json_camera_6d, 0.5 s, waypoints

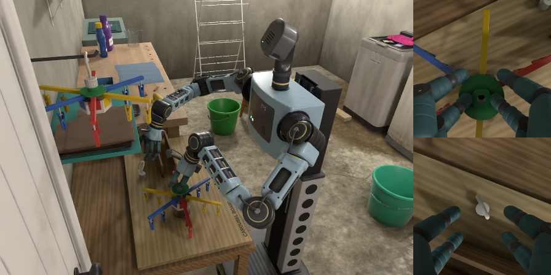R -272 75 1411, -36 90 25, -62 -43 65, 50, tips 19 -33 131, 19 33 131, -19 33 131, -19 -33 131. L -113 172 1201, -43 71 56, 19 -53 83, 33, tips 19 25 131, 19 -24 131, -19 -20 133, -19 18 133. Base. Camera 1750, 1 -84 -54
{"right": {"position": [-0.272, 0.075, 1.411], "rotation": [-0.693, -0.078, -0.717, -0.623, -0.435, 0.650], "gripper": 0.050, "thumb": [0.019, -0.033, 0.131], "index": [0.019, 0.033, 0.131], "middle": [-0.019, 0.033, 0.131], "ring": [-0.019, -0.033, 0.131]}, "left": {"position": [-0.113, 0.172, 1.201], "rotation": [-0.883, -0.460, -0.092, 0.190, -0.530, 0.826], "gripper": 0.033, "thumb": [0.019, 0.025, 0.131], "index": [0.019, -0.024, 0.131], "middle": [-0.019, -0.020, 0.133], "ring": [-0.019, 0.018, 0.133]}, "base": [0.000, 0.000, 0.000]}

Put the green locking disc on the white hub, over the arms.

{"right": {"position": [-0.272, 0.074, 1.411], "rotation": [-0.693, -0.078, -0.717, -0.623, -0.434, 0.650], "gripper": 0.050, "thumb": [0.019, -0.033, 0.131], "index": [0.019, 0.033, 0.131], "middle": [-0.019, 0.034, 0.131], "ring": [-0.019, -0.033, 0.131]}, "left": {"position": [-0.110, 0.177, 1.204], "rotation": [-0.881, -0.466, -0.086, 0.190, -0.512, 0.838], "gripper": 0.033, "thumb": [0.019, 0.025, 0.131], "index": [0.019, -0.025, 0.131], "middle": [-0.019, -0.012, 0.131], "ring": [-0.019, 0.009, 0.130]}, "base": [0.000, 0.000, 0.000]}
